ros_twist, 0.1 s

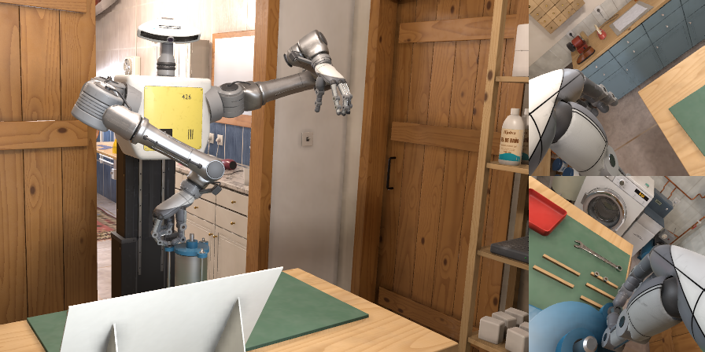R 522 -194 183, 0 0 -100, -11 -99 0, 0, tips 18 39 122, 19 64 123, 7 47 74, -11 44 66. L 521 341 553, 0 0 -100, -100 0 0, 104, tips 9 10 133, 25 -112 135, 7 -113 135, -11 -113 131. Base. Camera 1878 -830 626, -81 56 -16, 56 83 4

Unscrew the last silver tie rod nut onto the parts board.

right_twist: {linear: {x: 0.000, y: -0.006, z: -0.003}, angular: {x: -0.02, y: -0.03, z: 1.82}}
right_gripper: {position: 0.000}
right_thumb: {thumb_x: 0.000, thumb_y: 0.000, thumb_z: 0.000}
right_index: {index_x: 0.000, index_y: 0.000, index_z: 0.000}
right_middle: {middle_x: 0.000, middle_y: 0.001, middle_z: -0.017}
right_ring: {ring_x: 0.000, ring_y: 0.005, ring_z: -0.010}
left_twist: {linear: {x: 0.000, y: 0.000, z: 0.000}, angular: {x: 0.00, y: 0.00, z: 0.00}}
left_gripper: {position: 0.104}
left_thumb: {thumb_x: 0.000, thumb_y: 0.000, thumb_z: 0.000}
left_index: {index_x: 0.000, index_y: 0.000, index_z: 0.000}
left_middle: {middle_x: 0.000, middle_y: 0.000, middle_z: 0.000}
left_ring: {ring_x: 0.000, ring_y: 0.000, ring_z: 0.000}
cmd_vel: {linear: {x: 0.000, y: 0.000}, angular: {z: 0.00}}
